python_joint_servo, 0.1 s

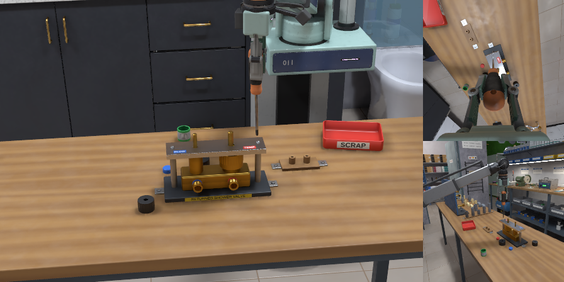R joints 19 110 210 210 0 -110 89, 832 -268 288, 0 0 -100, 95 -31 0, 30. Torso joints 503. Base. Camera 2130 -461 798, -89 6 -46, 8 100 -2
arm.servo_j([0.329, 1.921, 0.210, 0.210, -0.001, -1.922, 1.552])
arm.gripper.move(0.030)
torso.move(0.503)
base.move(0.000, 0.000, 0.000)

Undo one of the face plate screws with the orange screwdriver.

arm.servo_j([0.328, 1.921, 0.210, 0.210, -0.001, -1.921, 1.003])
arm.gripper.move(0.021)
